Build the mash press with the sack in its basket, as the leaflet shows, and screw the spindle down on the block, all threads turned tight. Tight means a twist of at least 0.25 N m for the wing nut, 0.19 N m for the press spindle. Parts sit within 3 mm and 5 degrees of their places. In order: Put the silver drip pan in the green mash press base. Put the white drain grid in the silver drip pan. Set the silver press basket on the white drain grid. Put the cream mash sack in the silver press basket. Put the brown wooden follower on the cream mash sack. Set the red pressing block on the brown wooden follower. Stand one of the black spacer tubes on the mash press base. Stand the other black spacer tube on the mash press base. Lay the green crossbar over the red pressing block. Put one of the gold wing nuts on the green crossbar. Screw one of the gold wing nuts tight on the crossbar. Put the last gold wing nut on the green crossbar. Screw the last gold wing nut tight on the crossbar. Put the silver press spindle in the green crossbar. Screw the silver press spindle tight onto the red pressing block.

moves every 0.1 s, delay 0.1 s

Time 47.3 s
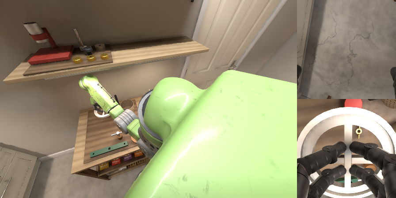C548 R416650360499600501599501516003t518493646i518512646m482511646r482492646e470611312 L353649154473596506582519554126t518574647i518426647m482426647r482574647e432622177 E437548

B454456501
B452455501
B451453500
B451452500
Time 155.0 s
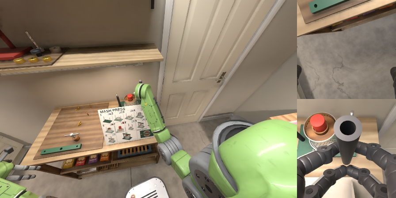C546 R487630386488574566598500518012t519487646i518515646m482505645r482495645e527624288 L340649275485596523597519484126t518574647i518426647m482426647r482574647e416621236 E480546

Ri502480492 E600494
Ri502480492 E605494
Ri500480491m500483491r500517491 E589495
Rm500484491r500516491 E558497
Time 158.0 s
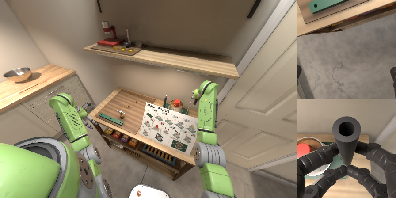C545 R593627389526576560593498463012t518487646i518515646m482505645r482495645e562613284 L390650354500596528572519434126t518574647i518426647m482426647r482574647e433622281 E513544

R498505518503498499500t500522488i502468482m500471481r500529481
R499506510502498499500t501525486i502465479m500468478r500532478
R499506503t501527484i502462476m500465474r500535474
R500506499t500522488i502468482m500471481r500529481
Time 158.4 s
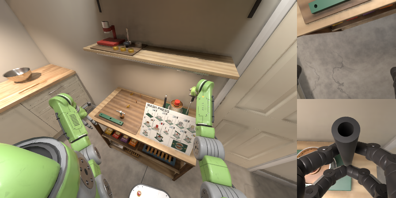C545 R591629398524574563594498466011t518488646i518514646m482505645r482495645e563611288 L390650354500596528572519434126t518574647i518426647m482426647r482574647e433622280 E513544

R501504498t500516493i502476489m500479488r500521488
R501502498t500512495i502481492m500483492r500517492
R501501499i502481492
Ri502481492m500483491r500517491
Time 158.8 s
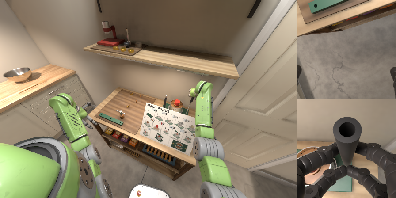C545 R591631399524574563594498466011t518487646i518515646m482505645r482495645e562612288 L390650354500596528573519434126t518574647i518426647m482426647r482574647e433622281 E513544

Ri502481492
Ri502481492
Ri502481492
R500499498i502481492
R500499498i502481492
R500499498i502481492
Ri502481492
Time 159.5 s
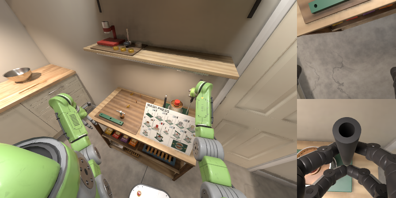C545 R591631399524574563594498466011t518487646i518515646m482505645r482495645e562612288 L390650354500596528572519434126t518574647i518426647m482426647r482574647e433622281 E513544

Ri502481492
Ri502481492
Ri502481492
R501499498i502481492
R501499497i502481492
R501501497i502481492
R501503498i502481492
R501504499500500501500i502481492
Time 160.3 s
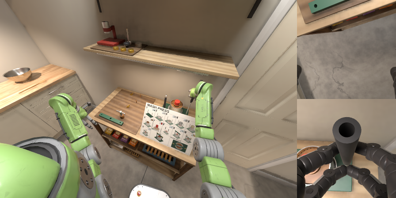C545 R591632398524574563594498466011t518487646i518515646m482505645r482495645e562613287 L390650354500596528572519434126t518574647i518426647m482426647r482574647e433622281 E513544

R501504499499500501500i502481492
R501504500i502481492
R501504500499500500500i502481492
R501503500499500501500i502481492
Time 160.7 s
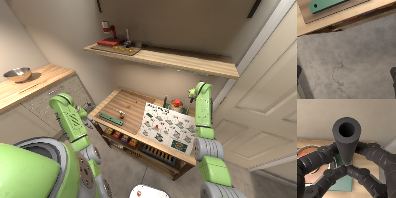C545 R591634399523575562594498466012t518487646i518515646m482505645r482495645e563613288 L390650354500596528572519434126t518574647i518426647m482426647r482574647e432622281 E513544

R501502500i502481492
R500501499i502481492
R499500497500500500500i502481492
R500500497i502481492
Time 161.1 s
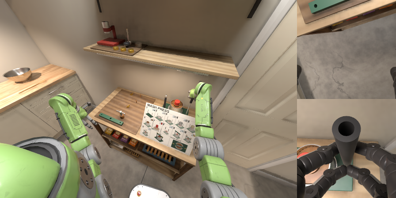C545 R591635399523575562594499466011t518487646i518515646m482505645r482495645e563612288 L390650354500596528572519434126t518574647i518426647m482426647r482574647e433622281 E513544

R502500497i502481492
R502501499i502481492
R501501501499500500500i502481492
R500501500t500515493i502478490m500480489r500519489
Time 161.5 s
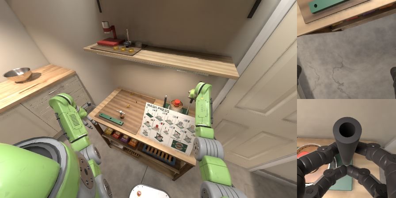C545 R591635399523575562594499466011t518487646i518515646m482505645r482495645e563613288 L390650354500596528572519434126t518574647i518426647m482426647r482574647e433622281 E513544

R499501497t500518491i502474487m500476486r500523486
R500502497t500521489i502470484m500473483r500527483
R502501499i502471485
Rt500514494i502480491m500482490r500518490
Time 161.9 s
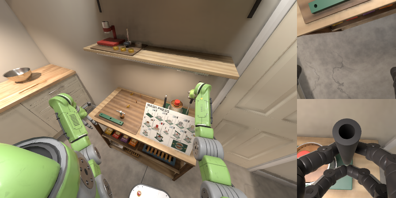C545 R591636399523576561594498467011t518488646i518514646m482505645r482495645e563613288 L390650354500596528572519434126t518574647i518426647m482426647r482574647e433622281 E513544

R501499499t500513495i503481492m500483491r500517491
Ri503481492
Rt500513494i503481492
Ri503481492
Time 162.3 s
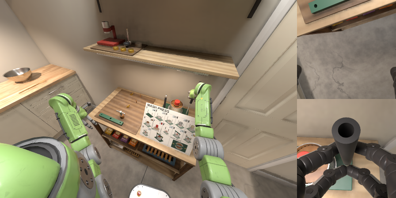C545 R591636399523576561594498466011t518487646i518515646m482505645r482495645e563612288 L390650354500596528572519434126t518574647i518426647m482426647r482574647e433622281 E513544

Ri503481492
R501501498t500512494i503482493m500484492r500515492
R501511498t500510495i503485494m500487493r500513493
R501523498t500509496i503487495m500489495r500511495
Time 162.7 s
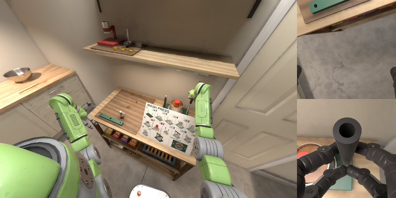C545 R591637399523576561594498467012t518487646i518515646m482505645r482495645e563613288 L390650354500596528572519434126t518574647i518426647m482426647r482574647e433622281 E513544

R500530499t500508497i503488496m500490496r500510496
R500530499i503490496m500491496r500509496
R500530498498500501500t500507497i503490496m500492496r500508496
R501530498495500502500i503491496
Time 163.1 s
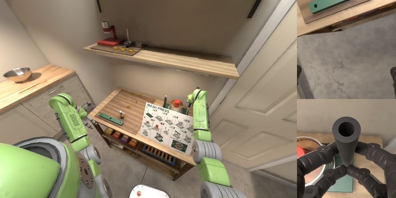C545 R591650399523576560594498466013t518487646i518515646m482506646r482494646e562617287 L390650354500596528572519434126t518574647i518426647m482426647r482574647e432622281 E513544

R501529498493500503500i503490496m500491496
R501529499492500503500i503490496
R500529499492500503500t500508497i503487495m500490495r500510495
R500528498492500504500t500509496i503486494m500488494r500512494
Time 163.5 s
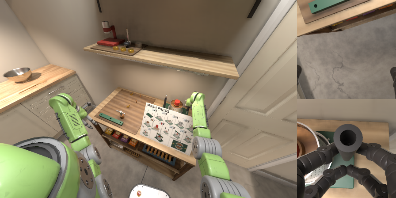C545 R591664399520584551594498467013t518487646i518515646m482506646r482494645e563616290 L390650354500596528572519434126t518574647i518426647m482426647r482574647e432622281 E513544

R501527498492500504500t500511496i503484494m500486493r500514493
R501525499493500503500t500512495i503482493m500485492r500515492
R501518498t500513494i503481492m500483491r500517491
R500511498499500501500i503481492
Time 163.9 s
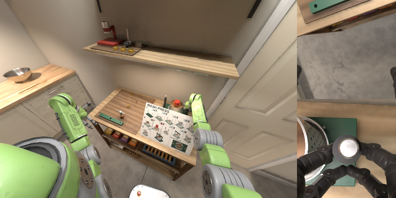C545 R591676399516590541594499467012t518487646i518515646m482505645r482495645e565610297 L390650354500596528572519434126t518574647i518426647m482426647r482574647e432622281 E513544

R500505497t500511495i503484494m500486493r500514493
Rt500509497i503486495m500488495r500512495
Rt499505499i503492498m500494498r500506498
Rt499506497i503490496m500492496r500508496
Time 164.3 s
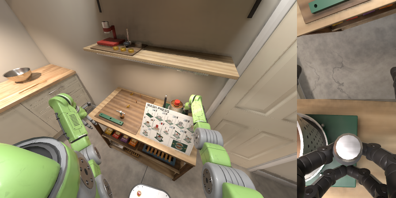C545 R591678399515590541594499467012t519487646i518515646m482506645r482494645e566610298 L390650354500596528572519434126t518574647i518426647m482426647r482574647e433622281 E513544

Rt500506498i503491497m500492497r500508497
Rt500503499i501496499m500497499r500503499
R500500498t501500500i500501500m500501500r500499500
Rt500499500
Rt500498500i500502500m500502500r500498500
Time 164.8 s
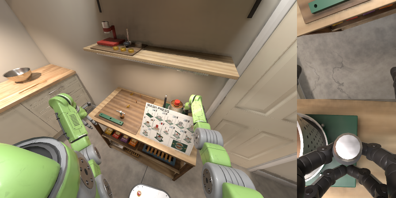C545 R591678399515590541594499467014t518486647i518516647m482507646r482493646e566610298 L390650354500596528572519434126t518574647i518426647m482426647r482574647e433622281 E513544

Rt500497500i500502500m500502500r500498500
Rt500495500i500505500m500506500r500494500
Rt500490500i500510500m500515500r500485500
Rt500486500i500515500m500520501r500480501
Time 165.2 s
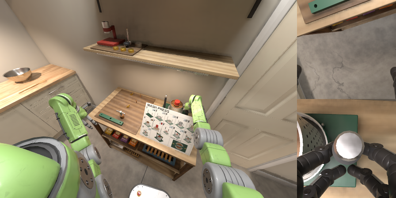C545 R591679399515590541594499467020t518483647i518519647m482509646r482491646e566610298 L390650354500596528572519434126t518574647i518426647m482426647r482574647e432622281 E513544

Rt500483500i500518500m500522501r500478501
Rm500517500r500483500
Ri500506500
Rt500497500i500501500r500495500
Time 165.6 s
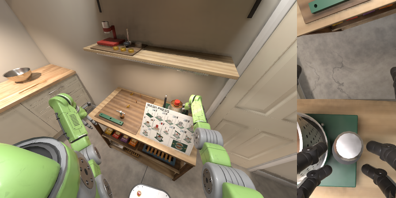C545 R591679399515590541594499467055t518466647i518537647m482532647r482468647e566610298 L390650354500596528572519434126t518574647i518426647m482426647r482574647e433622281 E513544

Rt500498500i500499500
R500498498t500498500
R498491494
R496482488
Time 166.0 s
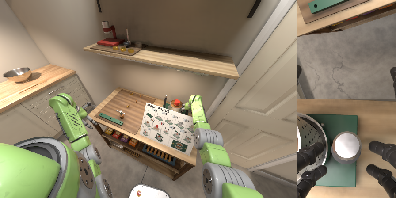C545 R591678398515590541594499467059t518463647i518538647m482537646r482463647e566610298 L390650354500596528572519434126t518574647i518426647m482426647r482574647e432622281 E513544

R494473481
R492465477500502501500t500501500
R487458475502507505500
R482453474505513509500
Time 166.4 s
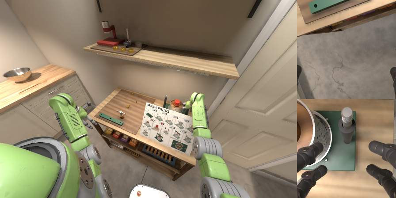C545 R588665390515589542593501464059t518462647i518538647m482537646r482463647e563615290 L390650354500596528572519434126t518574647i518426647m482426647r482574647e432622281 E513544

R477451476505516512500
R472452478505517514500
R468454480504518515500
R464456480503519516500
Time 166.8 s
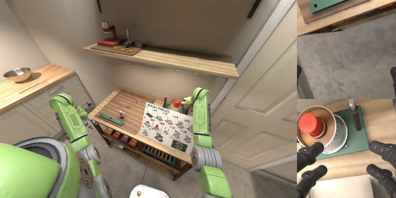C545 R577644381510588547580521444059t518463647i518538647m482537646r482463647e560617281 L390650354500596528572519434126t518574647i518426647m482426647r482574647e433622281 E513544

R460460478503520517500
R458465475502520518500
R456473472500521518500
R453482470499521519500
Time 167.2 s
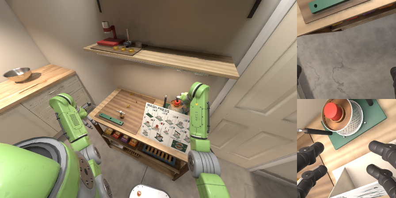C545 R559627371502587550552542426059t518463647i518537647m482537646r482463647e555616276 L390650354500596528572519434126t518574647i518426647m482426647r482574647e433622281 E513544

R451493468498521519500
R451502466498520518500
R452510466497519517500
R454516467497518516500
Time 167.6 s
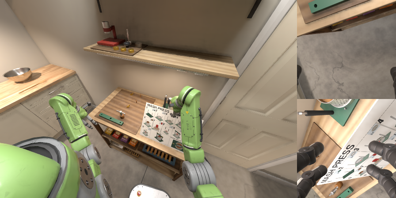C545 R537626357494587550515550415059t518463647i518537647m482537646r482463647e548620268 L390650354500596528572519434126t518574647i518426647m482426647r482574647e433622281 E513544

R458519469497517515500
R463519473496517514500
R473515480496515513500
R484510487497513511500
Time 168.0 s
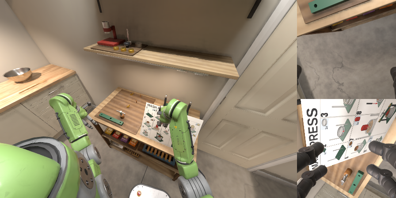C544 R520633345488587548481546413059t518463647i518537647m482537646r482463647e544627259 L390650354500596528572519434126t518574647i518426647m482426647r482574647e433622281 E513544

R493505493498508507500
R498501497499502503500
R500500498
hold
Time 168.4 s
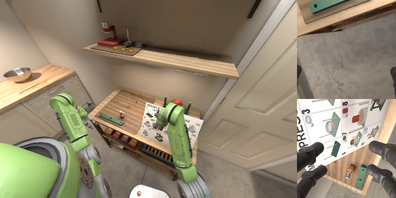C545 R516635343486587547469542414059t518463647i518537647m482537646r482463647e543630256 L390650354500596528572519434126t518574647i518426647m482426647r482574647e433622281 E513544

hold
B502504501
B505510502
B509518504
B512526506
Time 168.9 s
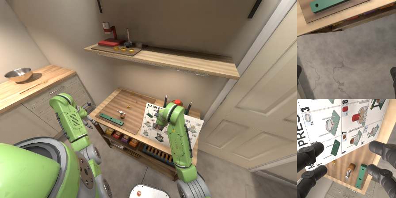C544 R516635343485587547469542414059t518463647i518537647m482537646r482463647e542630257 L390649355499596528572520434126t518574647i518426647m482426647r482574647e431622282 E513544

B516534507
B519541508
B522546510
B523550511
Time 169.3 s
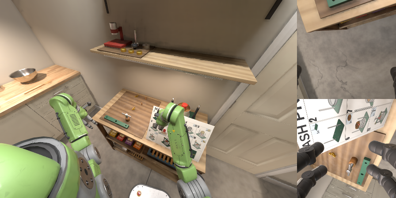C544 R516635343485587547469542414059t518463647i518537647m482537646r482463647e542630257 L390649355499596528572520434126t518574647i518426647m482426647r482574647e432622282 E513544

B525553511
B526556512
B527557512
B527557512
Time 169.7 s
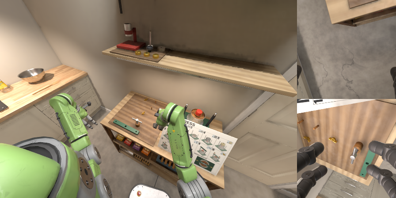C544 R516635343485587547470542414059t518463647i518537647m482537646r482463647e543630256 L390650354500596528572519434126t518574647i518426647m482426647r482574647e432622282 E513544

B527557512
B525555512
B524551511
B522546510
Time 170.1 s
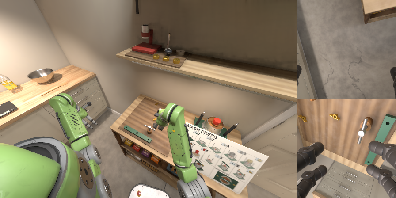C545 R517635342485587547470541414059t518463647i518537647m482537646r482463647e544630256 L390650354500596528573519434126t518574647i518426647m482426647r482574647e433622281 E513544

B519541509
B516535507
B514528506
B510521505
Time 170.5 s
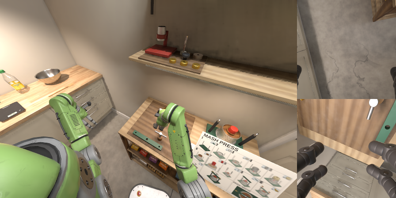C545 R517635342486587547470541414059t518463647i518537647m482537646r482463647e545630255 L391650354500596528573519434126t518574647i518426647m482426647r482574647e434622280 E513544

B506513503
hold
hold
hold
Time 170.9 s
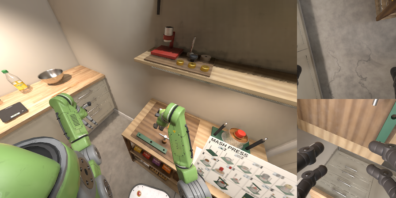C545 R517635342486587547470541414059t518463647i518537647m482537646r482463647e545630255 L391650354500596527573519434126t518574647i518426647m482426647r482574647e435622280 E513544

hold
hold
hold
hold
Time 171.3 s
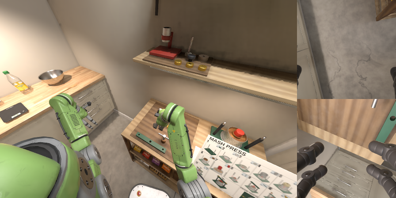C544 R516635343485587547469541414059t518463647i518537647m482537646r482463647e543630257 L390649355500596528572519434126t518574647i518426647m482426647r482574647e432622282 E513544

hold
hold
hold
hold
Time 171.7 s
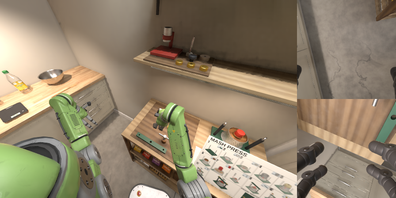C545 R517635342485587547470541414059t518463647i518537647m482537646r482463647e544630256 L390650354500596528573519434126t518574647i518426647m482426647r482574647e433622281 E513544

R500503499e500504501 L500503499e499504501
R500510500e500510501 L500510499e499510501
R500517499e500517500 L500517499e500517500
R501522499e500522499 L501522499e500521500
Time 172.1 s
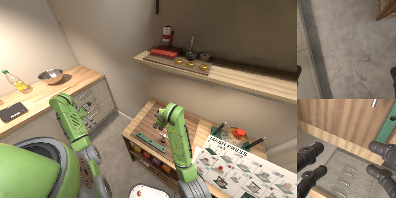C544 R516636343485587547470541414059t518463647i518537647m482537646r482463647e543630256 L390650354500596528573519434126t518574647i518426647m482426647r482574647e433622282 E513544

R501525499e500524499 L501525499e500524500
R501524498e500523500 L501523499e500524500
R501522498e500523500 L501521499e500522500
R501521498e500522501 L501521498e500522500
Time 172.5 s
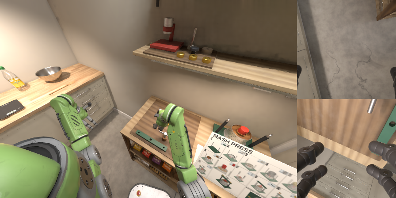C545 R516637343485587547470541414059t518463647i518537647m482537646r482463647e544630256 L390651354500596528572519434126t518574647i518426647m482426647r482574647e433623281 E513544

R501521499e500522501 L501521498e500522501
R500522499e500522501 L501520499e500522501
R500522499e500522501 L501520499e500522501
R501520499e500521501 L501520499e499522501
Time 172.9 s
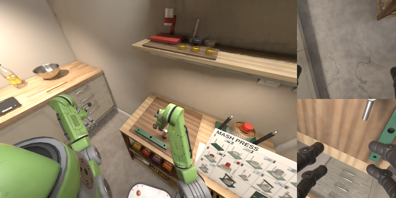C544 R516637343485587547470542414059t518463647i518537647m482537646r482463647e544631256 L390651354500596528573519434126t518574647i518426647m482426647r482574647e433623281 E513544

R501515499e499518503 L501515499e499519502
R501509498e499512503 L501508499e499512502
hold
hold
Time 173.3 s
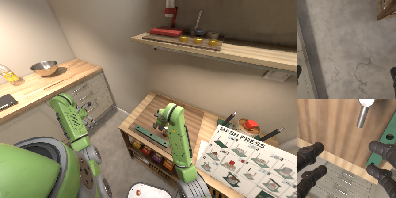C545 R516636343485587547470541414059t518463647i518537647m482537646r482463647e543630256 L390650354500596528573519434126t518574647i518426647m482426647r482574647e433622281 E513544

hold
hold
E499500
E484500
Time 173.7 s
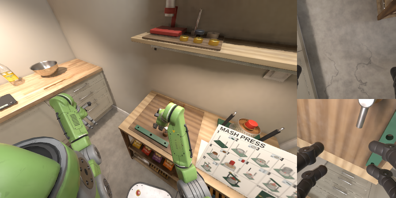C544 R516636343485587547470541414059t518463647i518537647m482537646r482463647e543630256 L390650354500596528573519434126t518574647i518426647m482426647r482574647e433622282 E513544

E456500
E422500
E396500
E384500
